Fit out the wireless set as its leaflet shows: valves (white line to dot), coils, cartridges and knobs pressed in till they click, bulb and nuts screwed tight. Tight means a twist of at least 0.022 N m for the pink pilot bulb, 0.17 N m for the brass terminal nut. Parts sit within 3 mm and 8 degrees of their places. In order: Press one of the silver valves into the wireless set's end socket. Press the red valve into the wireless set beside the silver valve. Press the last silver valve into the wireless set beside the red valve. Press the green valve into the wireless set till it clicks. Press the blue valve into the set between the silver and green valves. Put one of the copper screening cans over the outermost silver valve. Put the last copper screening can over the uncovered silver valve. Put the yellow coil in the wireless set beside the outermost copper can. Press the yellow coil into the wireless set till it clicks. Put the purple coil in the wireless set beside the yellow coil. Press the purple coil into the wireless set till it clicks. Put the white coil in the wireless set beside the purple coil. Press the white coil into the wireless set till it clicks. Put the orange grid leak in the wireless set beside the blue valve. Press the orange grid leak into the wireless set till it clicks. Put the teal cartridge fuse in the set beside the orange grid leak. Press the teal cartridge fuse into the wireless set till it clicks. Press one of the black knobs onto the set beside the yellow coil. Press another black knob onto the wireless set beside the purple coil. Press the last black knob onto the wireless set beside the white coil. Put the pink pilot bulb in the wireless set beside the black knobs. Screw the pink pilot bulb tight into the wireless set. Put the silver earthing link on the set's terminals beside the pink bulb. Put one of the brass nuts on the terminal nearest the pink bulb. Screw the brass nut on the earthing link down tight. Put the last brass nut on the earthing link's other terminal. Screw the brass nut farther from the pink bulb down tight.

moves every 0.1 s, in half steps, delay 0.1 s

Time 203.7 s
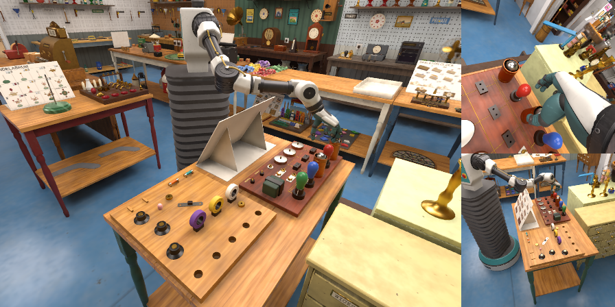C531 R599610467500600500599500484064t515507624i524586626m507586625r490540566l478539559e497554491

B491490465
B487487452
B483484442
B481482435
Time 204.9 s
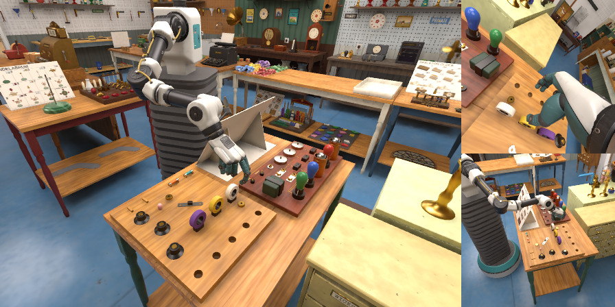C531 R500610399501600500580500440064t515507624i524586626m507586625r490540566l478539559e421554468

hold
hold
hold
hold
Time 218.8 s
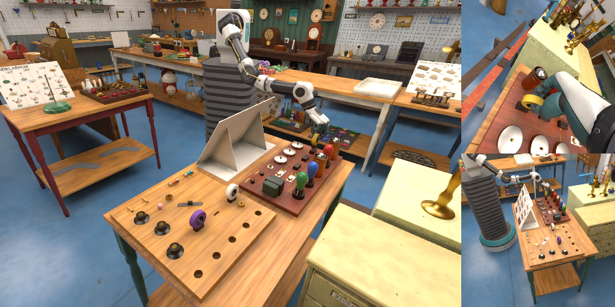C531 R606623500502600502573500431013t514532625i523559627m506560625r490543556l478542551e531572573

hold
R497492505
R497488505
R499488503
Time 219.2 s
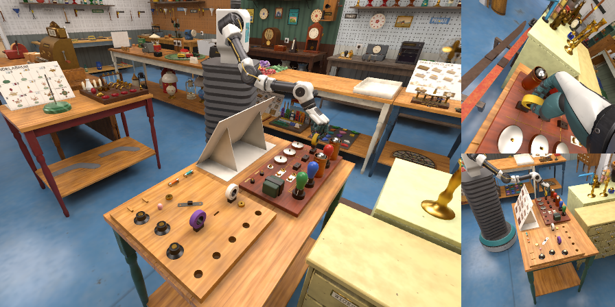C531 R606623501502600502573500431013t514532625i523559627m506560625r490543556l478542551e531572573

hold
hold
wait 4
R499494503500502500500
Rt504517495i498487495m500494498
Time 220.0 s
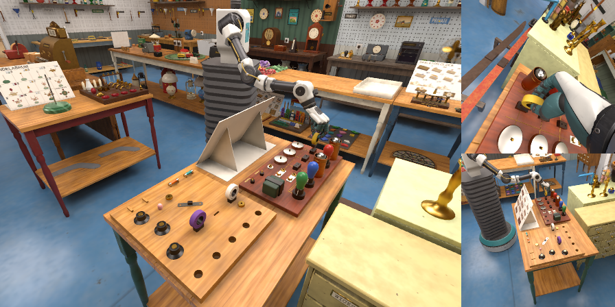C531 R606622501502600502573500431013t514532625i523559627m506560625r490543556l478542551e530572573

R499498503
R499502503
R499504503
R499504503
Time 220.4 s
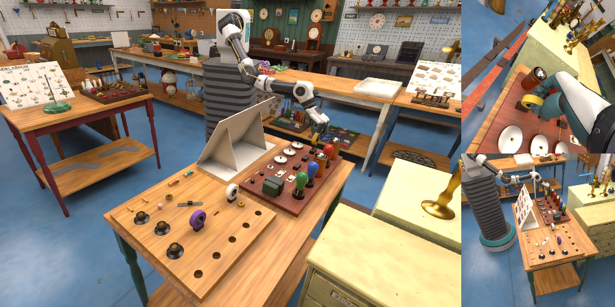C531 R606623501502600502572500431013t515531625i524558626m506560625r490543556l478542551e531572573

R499504503
R499504504
R499504504
R499504503
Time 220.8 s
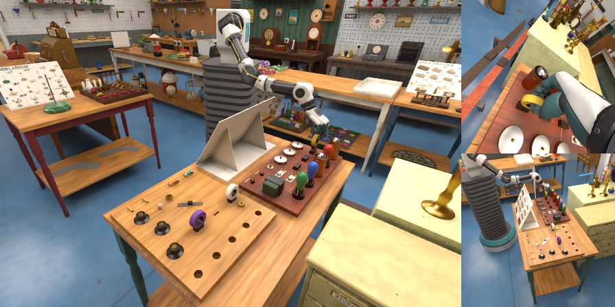C531 R606625500502600502572500431013t515531625i524558626m506560625r490543556l478542551e531572573

R499504503
R499504503
R499502503
hold
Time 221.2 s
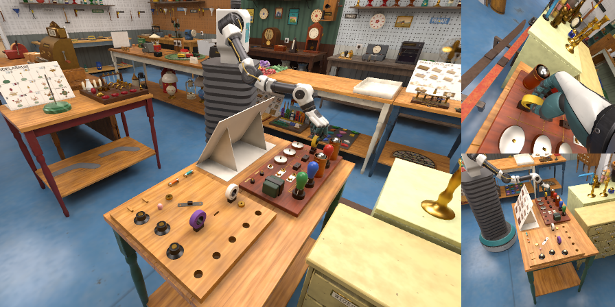C531 R606626501502600502572500431013t515531625i524558626m506560625r490543556l478542551e532572573

hold
R497498503t503514496i499491497m500496498
Rt501505499i500497499m500499499
R499496503t500499500i500501500m500501500
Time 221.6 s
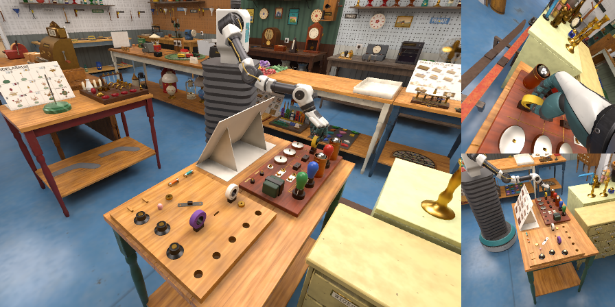C531 R606627500502600502572500431013t515531625i524558626m507560625r490543556l478542551e532572574

Rt500497500i499503500m500503500
Rt500495500i500505500m500505500
Rt500496499i499508499m500505500r500498504l501499504
Rt500499499i500505499m500502500l500499503
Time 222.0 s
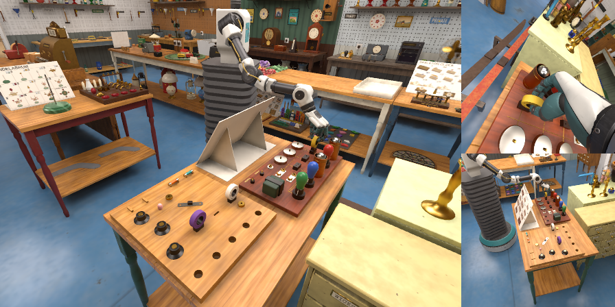C531 R606627500502600502572500431022t515527625i524563626m507565625r490543556l478542551e532572574

Rt500501499r500498506l501498505
Rt500502500l500499503
Ri500499500r500500504l500500503
R497494503r500500502l500500503
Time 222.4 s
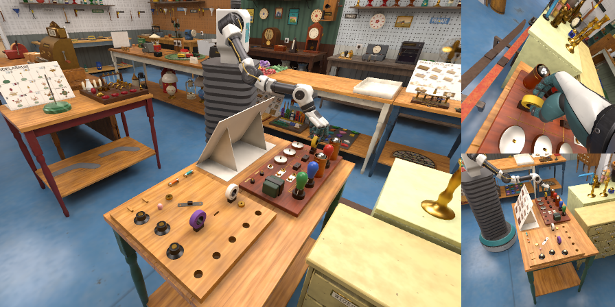C531 R606627500502600502572500431024t515527624i524567625m507566625r490540562l478540556e532572574

R497484503r500500502l501500502
R495474504r500500502
R495468504l501500501
R496470506
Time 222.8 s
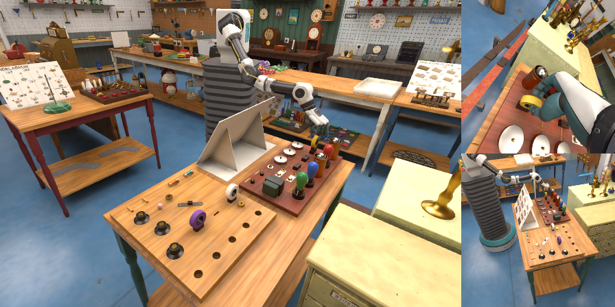C531 R606624501502600502572500431023t515528624i524566625m507566625r490541565l479540559e531572573

R497478505
R499488503
hold
hold
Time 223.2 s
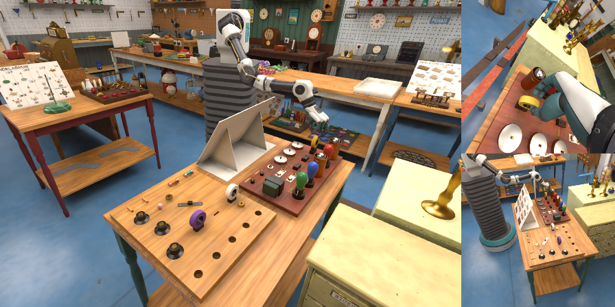C531 R606621501502600502572500431023t515528624i524566625m507566625r490541566l479539559e529572573

hold
Rt500505500i500495500m500495500
hold
Rt500505500i500494500m500495500
Rt500504500i500494500m500495500
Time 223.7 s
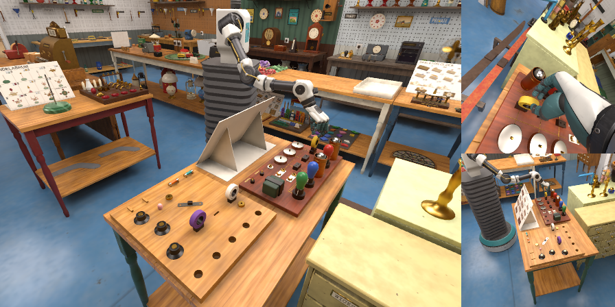C531 R606621501502600502572500431014t515532624i524561626m507561625r490541566l479539559e529572573

Rt500504500m500495500
Rt500504500
Rt500504499i500497499m500498499
Rt500502500i500499500m500499500
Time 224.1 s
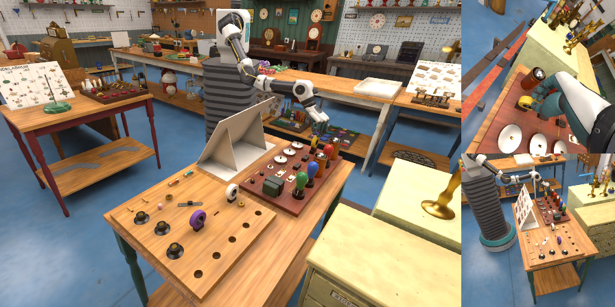C531 R606621501502600502572500431004t515537624i524556626m507556625r490541566l479539559e529572573

hold
R499500503i500501500
R499504503
R499508503
R499508503
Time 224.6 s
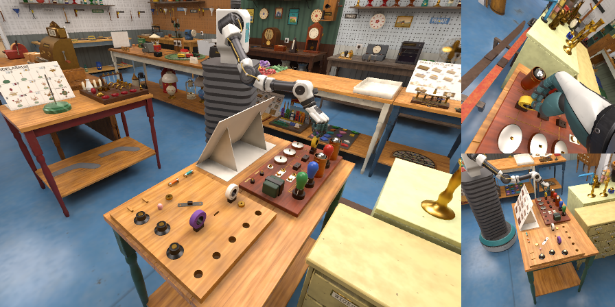C531 R606622501502600502572500431002t515538624i524555625m507555625r490541566l479539559e530572573

R497510505m500501500
R497516505
R497520503
R497524503
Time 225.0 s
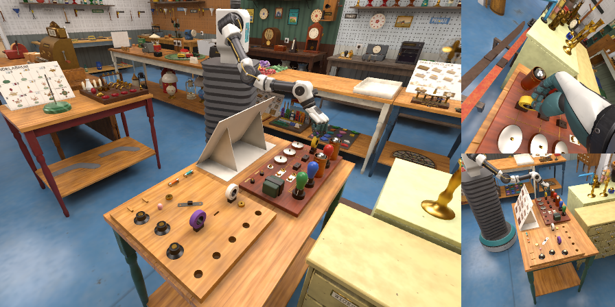C531 R606622501502600501572499431002t515538624i524556625m507555625r490541566l479539559e530572573

R497528505
R497532505m499501501
hold
Rt500499501
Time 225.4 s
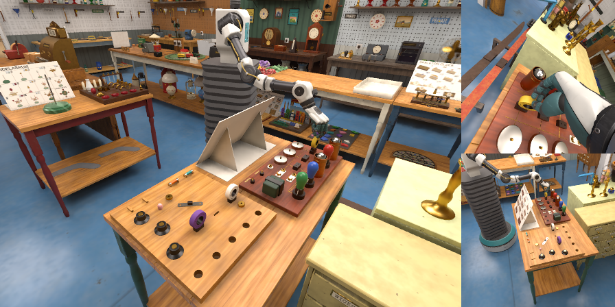C531 R606622500503600501572499431002t515539624i524556625m506556625r490541566l479539559e531572573

Rm500502501
hold
hold
R499518504t500485500i500512500m501515501
R497504503t500482500i500513500m501519500
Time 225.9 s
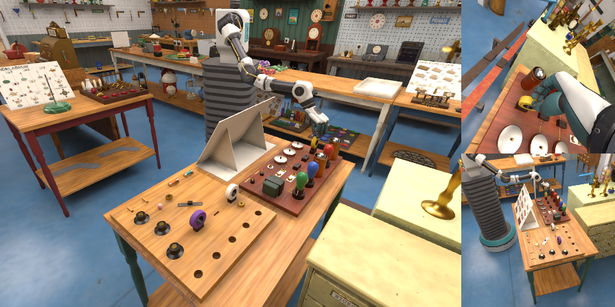C531 R606622501502600501572499431003t515538624i524556625m506556625r490541566l479539559e531571573

R491476499t500479500m501519500
R480442492t500489500i500504500m500504500
R448444477498496501500t500501500m500497500
R416470463t500505500m500495500
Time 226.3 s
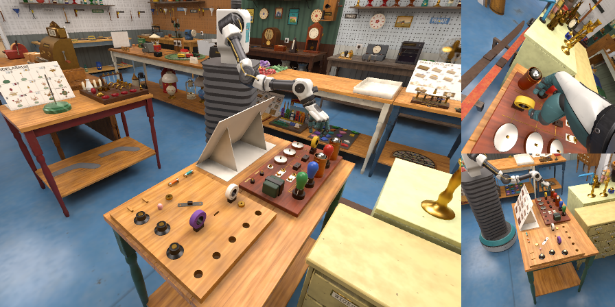C531 R603617499502600502572500431037t515519624i524569625m507574625r490541566l479539559e528572571

R399490451500494500500m500497500
R399496445500494500500
R402496446
R403496448501496502500
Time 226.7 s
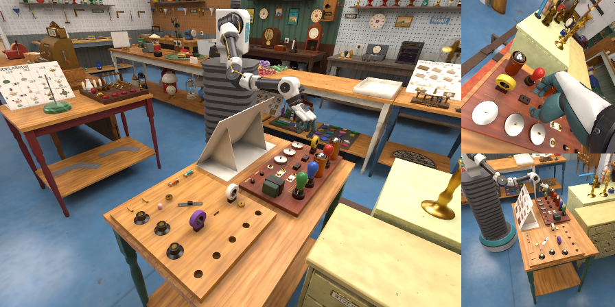C531 R584616489501600501575500434030t515524624i524569625m507570625r490541566l479539559e511569563

R403494450501494502500
R403496450
R411496456498496501500
R427496463498496501500
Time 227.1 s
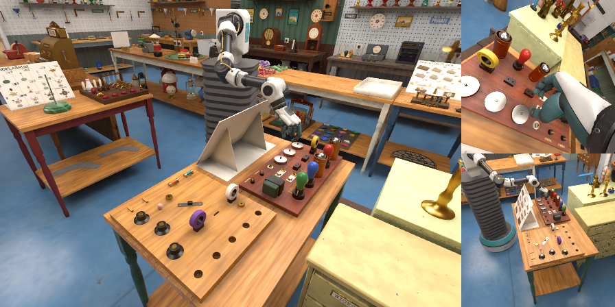C531 R564616478500600502577501436030t515524624i524569625m506570625r490541566l479539559e496561555

R457494479
R483496493
hold
hold
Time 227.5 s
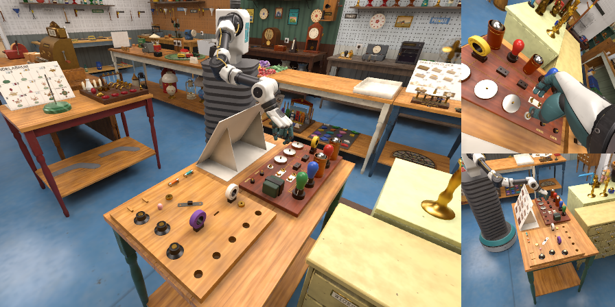C531 R557616474500600501578501437030t515524624i524569625m506570625r490541566l479539559e490556553

hold
hold
hold
B499498500
B498496500
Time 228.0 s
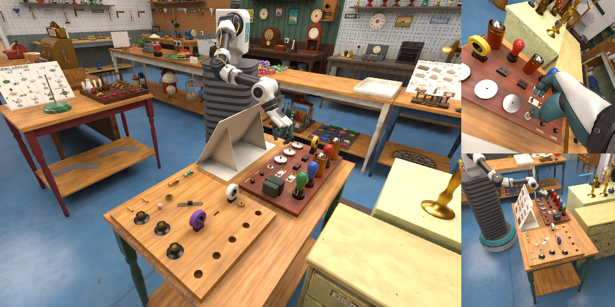C531 R557616474500600501578501437030t515524624i524569625m506570625r490541566l479539559e491556553

B497493500
B496489500
B495486500
B494483500
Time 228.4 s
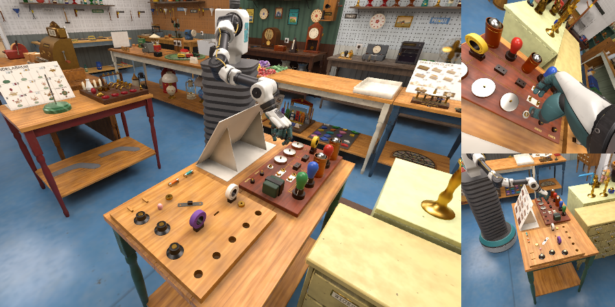C531 R555615471500600501578501437030t515524624i524569625m507570625r490541566l479539559e489556550

B493481500
B492478500
B491476500
B489473500
